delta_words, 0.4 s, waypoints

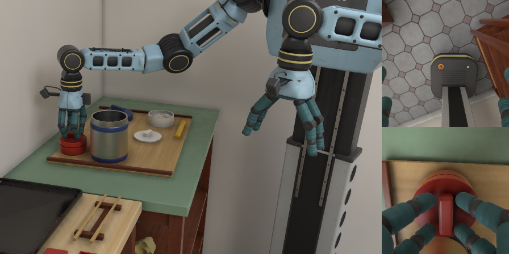R -312 506 1198, 0 100 1, 7 -1 100, 19, tips 19 -18 131, 19 18 131, -19 17 131, -19 -18 131. L 195 303 765, 0 100 0, -81 0 58, 112, tips 19 66 131, 19 -66 131, -19 -66 131, -19 66 131. Base. Camera 1435, 3 36 93, 100 -7 0

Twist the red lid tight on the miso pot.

R right 1 up 15 away 1 tipnear 1 ccw 26 tipright 1 open 7t500496500i500504500m500504500r500496500 L right 1 tipaway 0 B500500500
